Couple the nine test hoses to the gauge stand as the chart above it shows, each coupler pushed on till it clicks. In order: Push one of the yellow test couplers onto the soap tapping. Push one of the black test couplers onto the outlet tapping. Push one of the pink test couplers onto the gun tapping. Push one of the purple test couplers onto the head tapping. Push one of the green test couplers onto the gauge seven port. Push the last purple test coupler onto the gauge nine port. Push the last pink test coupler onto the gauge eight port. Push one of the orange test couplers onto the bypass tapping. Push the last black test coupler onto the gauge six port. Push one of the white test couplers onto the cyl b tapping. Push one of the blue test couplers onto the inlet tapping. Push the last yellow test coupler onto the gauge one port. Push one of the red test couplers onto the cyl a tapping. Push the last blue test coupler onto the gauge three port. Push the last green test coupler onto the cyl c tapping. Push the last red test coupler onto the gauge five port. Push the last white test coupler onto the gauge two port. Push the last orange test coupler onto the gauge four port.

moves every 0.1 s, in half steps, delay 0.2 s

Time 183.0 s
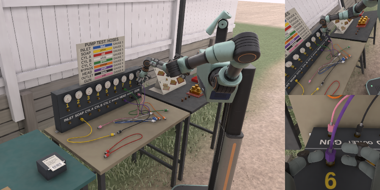C524 R505698751475595518441500419029t500477629i512522631m488522630e595649721 L541603572498534594591539488126t500602626i512397629m488397629e605549481

R476480386496446498500
R465494382496434498500
R464498388496430498500
R468500392495428497500
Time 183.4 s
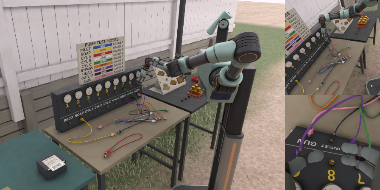C524 R502691730472596508469499405029t500477629i512522631m488522630e598649722 L542603572498534594591540488126t500602626i512397629m488397629e605549481

R472504397495430497500
R474516403498430497500
R473532404498430497500
R473554409499430496500
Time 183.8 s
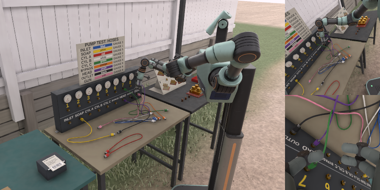C524 R495692707474596491521496402029t500477629i512522631m488522630e587659710 L541603572498534594591539488126t500602626i512397629m488397629e605549481

R475574417499432496500
R480586429500440497500
R484586441500452500500
R490568459500470500500
